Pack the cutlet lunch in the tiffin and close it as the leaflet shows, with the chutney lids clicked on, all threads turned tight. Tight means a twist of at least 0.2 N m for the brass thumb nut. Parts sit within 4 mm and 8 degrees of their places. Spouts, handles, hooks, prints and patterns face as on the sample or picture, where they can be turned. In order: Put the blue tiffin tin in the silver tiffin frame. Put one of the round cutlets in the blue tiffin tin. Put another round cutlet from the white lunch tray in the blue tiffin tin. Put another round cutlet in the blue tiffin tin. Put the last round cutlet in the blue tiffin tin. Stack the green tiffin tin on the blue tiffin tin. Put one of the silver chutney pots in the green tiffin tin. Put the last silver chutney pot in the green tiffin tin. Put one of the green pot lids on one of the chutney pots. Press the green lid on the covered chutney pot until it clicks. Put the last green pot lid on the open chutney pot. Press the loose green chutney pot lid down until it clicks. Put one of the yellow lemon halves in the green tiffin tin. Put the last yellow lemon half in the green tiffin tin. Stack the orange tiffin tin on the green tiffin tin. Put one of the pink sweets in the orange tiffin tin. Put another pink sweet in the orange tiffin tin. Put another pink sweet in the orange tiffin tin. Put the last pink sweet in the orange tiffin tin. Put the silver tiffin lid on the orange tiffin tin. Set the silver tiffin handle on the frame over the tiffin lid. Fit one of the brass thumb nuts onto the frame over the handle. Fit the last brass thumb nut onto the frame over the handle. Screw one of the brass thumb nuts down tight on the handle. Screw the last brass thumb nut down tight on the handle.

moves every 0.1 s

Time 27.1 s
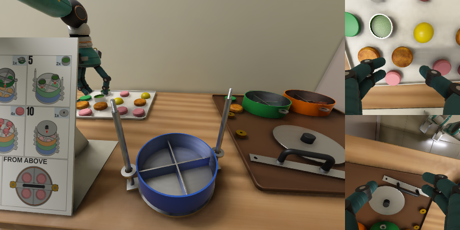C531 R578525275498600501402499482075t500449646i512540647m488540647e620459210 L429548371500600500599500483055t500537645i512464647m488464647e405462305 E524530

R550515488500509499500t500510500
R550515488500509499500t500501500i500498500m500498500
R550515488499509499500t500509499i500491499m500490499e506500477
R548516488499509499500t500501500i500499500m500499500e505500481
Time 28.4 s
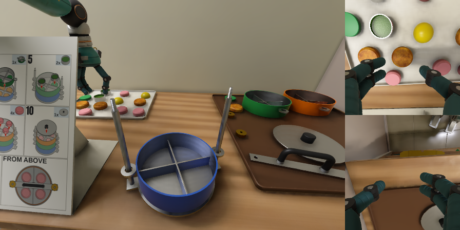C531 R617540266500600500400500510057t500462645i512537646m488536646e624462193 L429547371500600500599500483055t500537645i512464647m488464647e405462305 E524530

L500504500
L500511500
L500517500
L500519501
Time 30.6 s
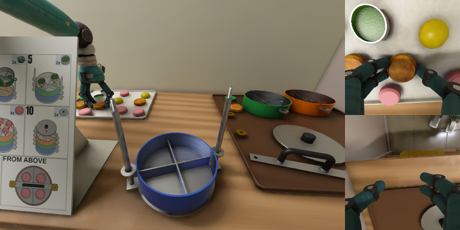C531 R617540266500600500400500510057t500462645i512537646m488536646e624462193 L429562371500600500599500483043t500530645i512471646m488471646e408470306 E524530

Lm500507499
hold
L500501500
hold
L500500500
hold
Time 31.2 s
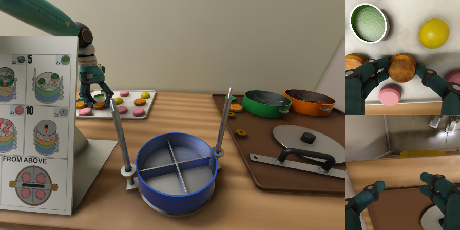C531 R617540266500600500400500510057t500462645i512537646m488536646e624462193 L429562371500600500599500483042t500530645i512471646m488471646e408470306 E524530

L500495500500500501500
L500487500500501501500
L500476500500502501500
L501467499500504501500
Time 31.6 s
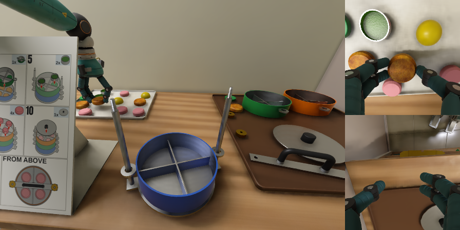C531 R617540266500600500400500510057t500462645i512537646m488536646e624462193 L429556371499600500598501482041t500530645i512471646m488471646e407467306 E524530

L508462494499505501500
L517462487499506501500e493472493
L527469480500507501500e495473494
L535480473500507501500
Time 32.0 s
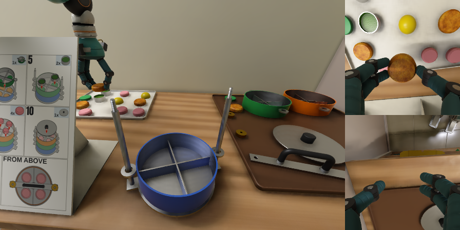C531 R617540266500600500400500510057t500462645i512537646m488536646e624462193 L438540364498600501596503471041t500530645i512471646m488471646e404456303 E524530

L539491470499506501500
L540497469499506501500
L541499469499506501500
L542500469499505501500
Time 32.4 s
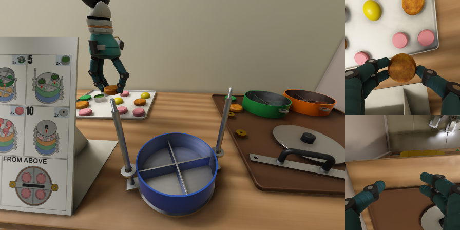C531 R617540266500600500400500510057t500462645i512537646m488536646e624462193 L455538350496600500593504463041t500530645i512471646m488471646e406451303 E524530

L541500469499505501500e517492505
L541500467499505501500
L539499466500506501500
L537499465500506501500
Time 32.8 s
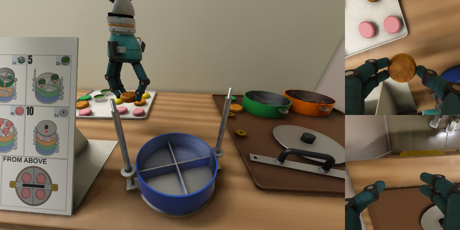C531 R617540266500600500400500510057t500462645i512537646m488536646e624462193 L472538336494600501589506455041t500530645i512471646m488471646e413449305 E524530

L536499463499506501500
L534500461499505501500
L531500459499505501500e523494504
L527499457499506501500e523493503
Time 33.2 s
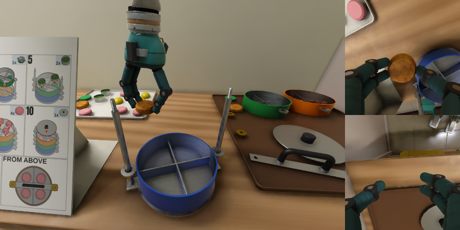C531 R617540266500600500400500510057t500462645i512537646m488536646e624462193 L485538318492600500585507448041t500530645i512471646m488471646e422447307 E524530

L524499455499506501500e523494502
L521500453499506501500
L519501453499505501500
L516503454499505501500
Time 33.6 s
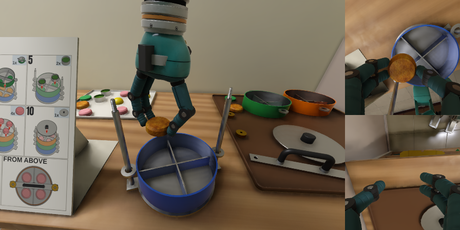C531 R617540266500600500400500510057t500462645i512537646m488536646e624462193 L494538298490600500581508441041t500530645i512471646m488471646e433445308 E524530

L513505462499505501500
L509509475499504501500
L504509487
L501504496500501500500
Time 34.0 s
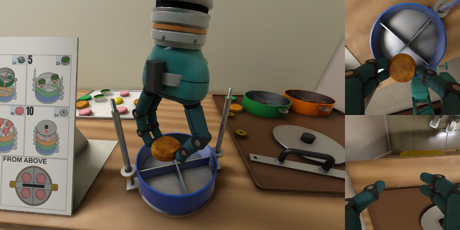C531 R617540266500600500400500510057t500462645i512537646m488536646e624462193 L497541288489599500578509437041t500530645i512471646m488471646e441446308 E524530

hold
L500500500
hold
L499503498500500499500
L499509493501500498500
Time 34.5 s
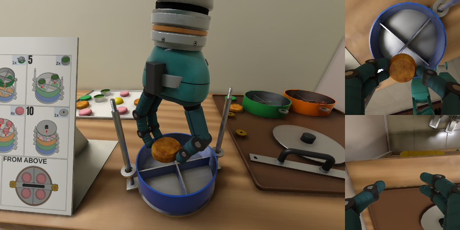C531 R617540266500600500400500510057t500462645i512537646m488536646e624462193 L497542288490599500577508437041t500530645i512471646m488471646e441447309 E524530

L498514490502500498500
L498517490502500498500
L498517492e507507502
L498517495
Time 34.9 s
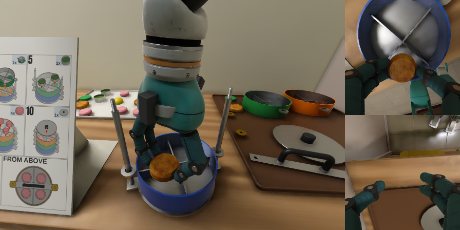C531 R617540266500600500400500510057t500462645i512537646m488536646e625462193 L496548284492600503578508437041t500530645i512471646m488471646e443450309 E524530

L499514498
L499511499
L500507499
L500503500
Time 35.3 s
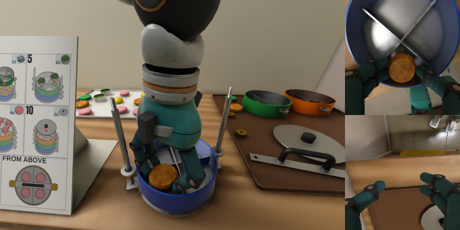C531 R617540266500600500400500510057t500462645i512537646m488536646e625462193 L496553283492600503577507437041t500530645i512471646m488471646e445453310 E524530

Lt500496500i500503500m500503500
Lt500499500i500501500m500501500
L500500500t500502500i500499500m500499500
Lt500502500i500498500m500498500
hold
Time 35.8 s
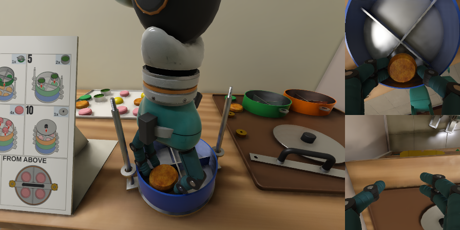C531 R617540266500600500400500510057t500462645i512537646m488536646e625462193 L496553283492600503578507437046t500533645i512470647m488470647e444453310 E524530

hold
L500498500i500499500m500499500
L500496500i500499500m500499500
L500495500t500501500
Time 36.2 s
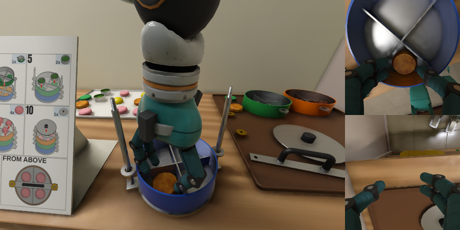C531 R617540266500600500400500510057t500462645i512537646m488536646e625462193 L496552283493600503578508437047t500533645i512469647m488469647e444453310 E524530

Li500499500m500499500
Li500499500m500499500
hold
hold
L501489501500501500500
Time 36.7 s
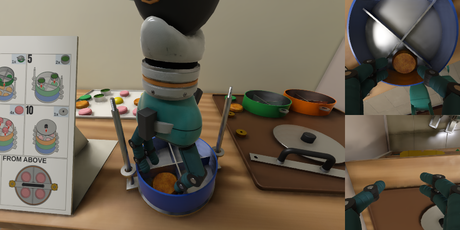C531 R617540266500600500400500510057t500462645i512537646m488536646e625462193 L496552283492600503578508437048t500533645i512468647m488468647e444452310 E524530

L501478504500503499500t500504500i500496500m500496500
L498469513500505499500
L493468522499506499500
L489478535499506498500
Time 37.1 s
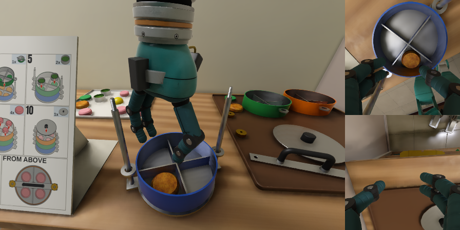C531 R617540266500600500400500510057t500462645i512537646m488536646e625462193 L494539291495600503573506431055t500537645i512465647m488465647e436445308 E524530

L485492545500506498500e469496496
L483502550500506499500e474502497
L483504551500506499500
L483506550500506499500
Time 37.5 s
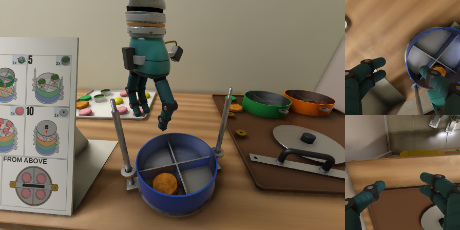C531 R617540266500600500400500510057t500462645i512537646m488536646e624462193 L487540312497600502567504425055t500537645i512464647m488464647e424446307 E524530

L483505550500506499500
L483505550500506499500
L483505550500506498500
L483506550501506498500
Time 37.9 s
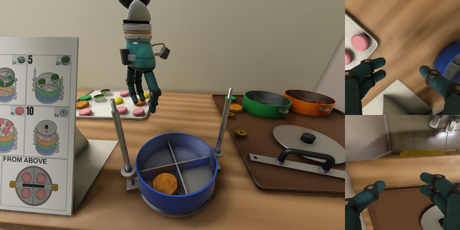C531 R617540266500600500400500510057t500462645i512537646m488536646e624462193 L480542334500600502560502420055t500537645i512464647m488464647e418450307 E524530

L483505549501506499500
L484505549501506499500e505511503
L484505550501506498500e508513504
L483505550501506498500e511516506
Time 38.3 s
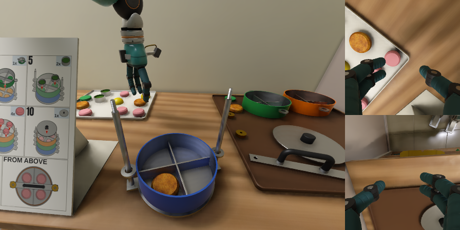C531 R617540266500600500400500510057t500462645i512537646m488536646e624462193 L474544355502600502553501415055t500537645i512464647m488464647e420456308 E524530

L483507549500506499500
L484507548501506499500
L486507545502506499500
L489510533501505499500
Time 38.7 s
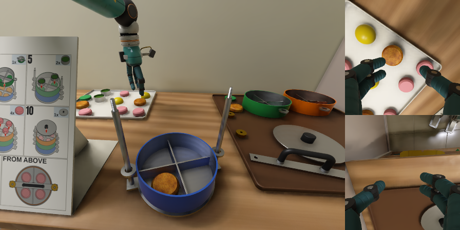C531 R617540266500600500400500510057t500462645i512537646m488536646e624462193 L468547373504600502546500411056t500537645i512464647m488464647e429466311 E524530

L493512520501504499500
L496508510
hold
hold
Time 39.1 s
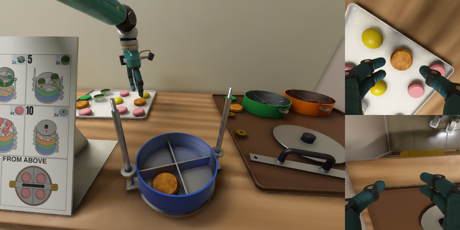C531 R617540266500600500400500510057t500462645i512537646m488536646e624462193 L466550378505600502543500410056t500537645i512464647m488464647e434472311 E524530

hold
L500508501500496500500
L500516501500492500500
L500520501500493500500
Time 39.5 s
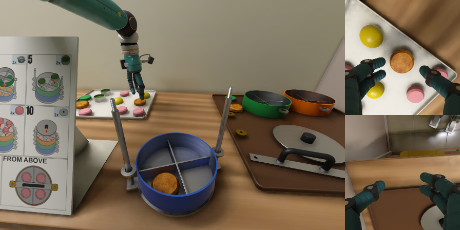C531 R617540266500600500400500510057t500462645i512537646m488536646e624462193 L466555379505600502549500413056t500537645i512464647m488464647e435474311 E524530

L500518501
L500517500500499500500
L500514500
L500508500
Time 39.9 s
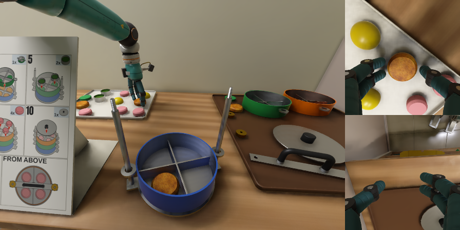C531 R617540266500600500400500510057t500462645i512537646m488536646e624462193 L466561379505600502551500414056t500537645i512464647m488464647e438479311 E524530

hold
L500500500
Lt500496500i500504500m500504500
Lt500495500i500505500m500505500
Li500505500m500505500
Lt500495500i500505500m500505500
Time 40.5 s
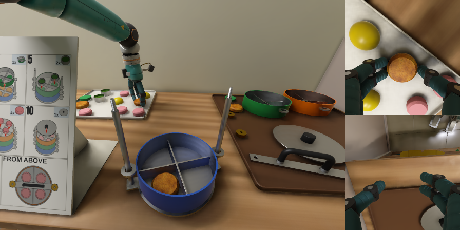C531 R617540266500600500400500510057t500462645i512537646m488536646e624462193 L466562379505600503551500414047t500533645i512468647m488469647e438480311 E524530

Lt500495500i500505500m500505500
Lt500501500i500501500m500505500
Lt500497499i500502499m500502499
Lt500494499i500504499m500504499
Lt500489498i500506499m500505499
L500501500m500505499
Li500507499m500507499
Li500508499
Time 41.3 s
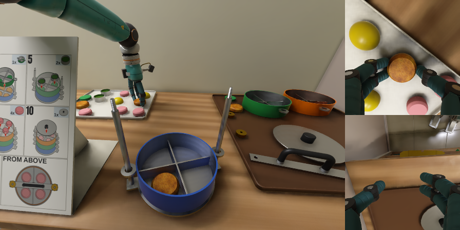C531 R617540266500600500400500510057t500462645i512537646m488536646e624462193 L466562379505600503551500414041t500530645i512471646m488471646e438480311 E524530

hold
hold
L500491500500502500500
L500481500500504500500
L500469499501506500500
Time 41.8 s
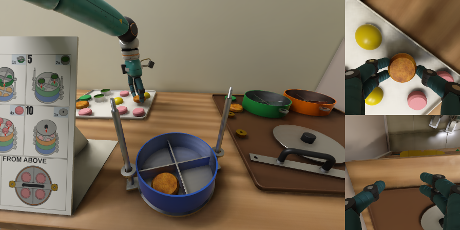C531 R617540266500600500400500510057t500462645i512537646m488536646e624462193 L466556379505600503547500412041t500530645i512472647m488472647e437477311 E524530

L502464495501509501500
L507461485500512501500
L513464474500514500500
L517476464501514500500
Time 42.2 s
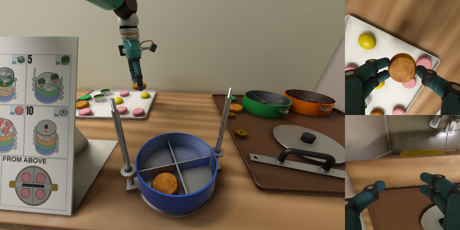C531 R617540266500600500400500510057t500462645i512537646m488536646e624462193 L470541371505600504530502405041t500530645i512472647m488472647e427464311 E524530

L521489457501513500500e479475494
L523498453500512500500
L524501452500511500500
L523502453500511500500
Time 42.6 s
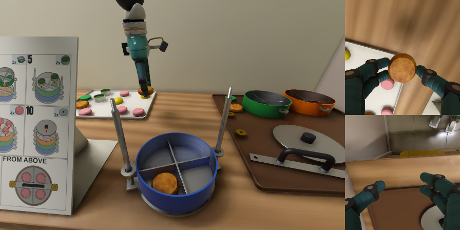C531 R617540266500600500400500510057t500462645i512537646m488536646e624462193 L480540351505600504513504401041t500530645i512472647m488472647e419455308 E524530

L523502453500511500500
L523502453500511500500
L523502453500511501500
L523502454500511501500e511493501
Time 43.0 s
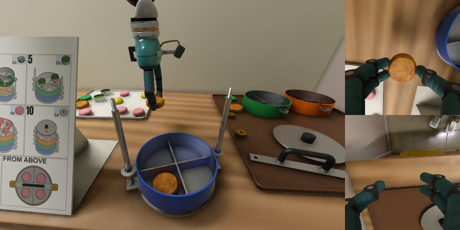C531 R617540266500600500400500510057t500462645i512537646m488536646e624462193 L489540330505600504497505400041t500530645i512472647m488472647e420452308 E524530

L523502453501511500500e514493501
L523502453501511500500e516495502
L523502453500511500500e520497503
L523503453500511500500
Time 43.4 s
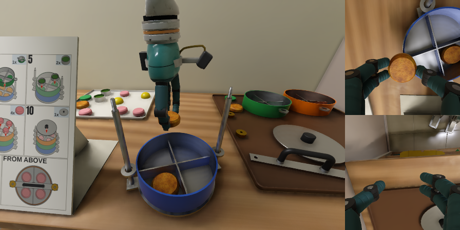C531 R617540266500600500400500510057t500462645i512537646m488536646e625462194 L498541312505600505482506402041t500530645i512472647m488472647e427450309 E524530

L523502454500511500500
L522503455501511501500
L520506458501510501500
L515509469500507500500
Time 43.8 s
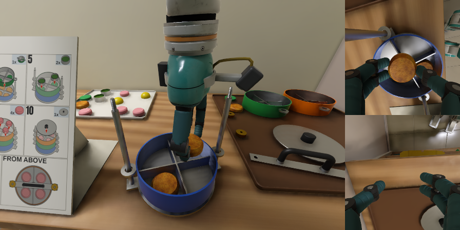C531 R617540266500600500400500510057t500462645i512537646m488536646e625462193 L507543293505600506466507406041t500530645i512472647m488472647e440450310 E524530

L509511483499504500500
L504508493
L501503498500501500500
hold
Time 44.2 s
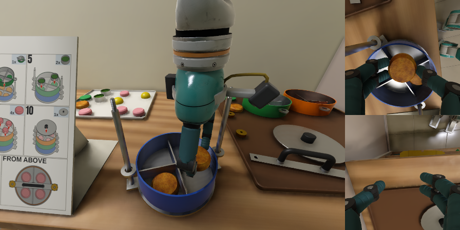C531 R617540266500600500400500510057t500462645i512537646m488536646e625462193 L509546288506600505463507408041t500530645i512472647m488472647e444453310 E524530

hold
L501505500
L503511499501499501500
L503514498502499502500
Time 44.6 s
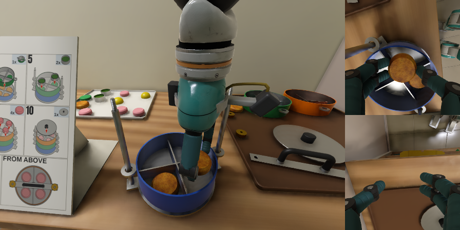C531 R617540266500600500400500510057t500462645i512537646m488536646e625462193 L510549288505600506463507407041t500530645i512472647m488472647e446454310 E524530

L502514499e512505499
L501512499e507504499
L501508500e504505500
L500505500
